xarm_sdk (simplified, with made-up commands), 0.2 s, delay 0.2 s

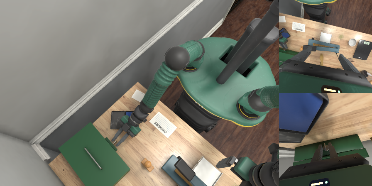R 650 -189 40, 83 -4 -56, 5 100 0, 24. L 477 249 397, 0 0 -100, 0 100 0, 110. Base. Camera 700 28 1086, -30 -28 -91, -70 72 0
right.set_servo_cartesian([649.8, -189.1, 39.7, -179.5, 56.1, 177.6])
right.set_gripper_position(188)
left.set_servo_cartesian([476.5, 249.5, 396.8, -180.0, -0.1, 180.0])
left.set_gripper_position(850)
base.move(0.0, 0.0, 0.0)

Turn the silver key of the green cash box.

right.set_servo_cartesian([653.2, -189.3, 37.9, -179.6, 56.1, 177.5])
left.set_servo_cartesian([476.3, 249.3, 396.8, -180.0, -0.1, 180.0])
